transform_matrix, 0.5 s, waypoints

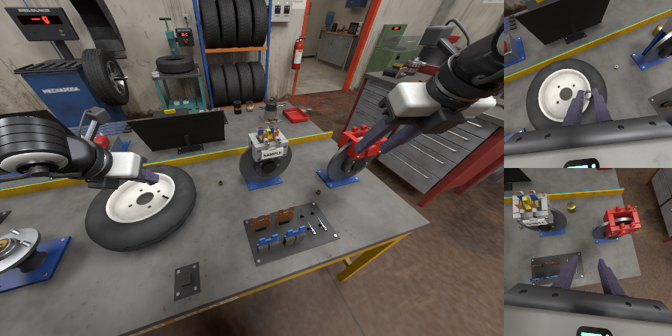R 480 -288 1130, 42 0 -91, 1 -100 1, 50. L 482 293 1021, 56 1 -83, 1 -100 0, 23. Base. Head 0 43. Camera 153 1 1366, 73 0 -68, 0 -100 0
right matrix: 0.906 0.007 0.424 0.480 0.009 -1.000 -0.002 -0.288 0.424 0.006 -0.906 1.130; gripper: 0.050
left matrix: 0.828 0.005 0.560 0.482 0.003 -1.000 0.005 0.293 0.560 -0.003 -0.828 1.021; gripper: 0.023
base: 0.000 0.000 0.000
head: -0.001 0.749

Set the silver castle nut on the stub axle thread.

right matrix: 0.905 0.007 0.425 0.479 0.008 -1.000 0.000 -0.290 0.425 0.004 -0.905 1.130
left matrix: 0.829 0.006 0.559 0.482 0.002 -1.000 0.008 0.290 0.559 -0.006 -0.829 1.021; gripper: 0.000
base: 0.028 0.001 0.093
